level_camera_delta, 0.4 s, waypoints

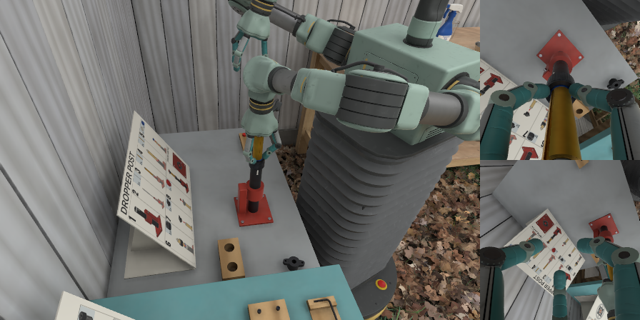R 15 389 875, -29 95 -8, 56 10 -82, 50, tips 0 -33 146, 29 16 146, -29 16 146. L 62 558 664, 0 100 0, 100 0 -10, 29, tips 0 22 144, 18 -13 145, -22 -9 145. Base. Camera 799, 2 66 75, 100 -3 0

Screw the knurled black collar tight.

R500500500500500500499t500500500i500500500m500500500 L501506498500501500516t500511503i510497502m494493502 B500500500
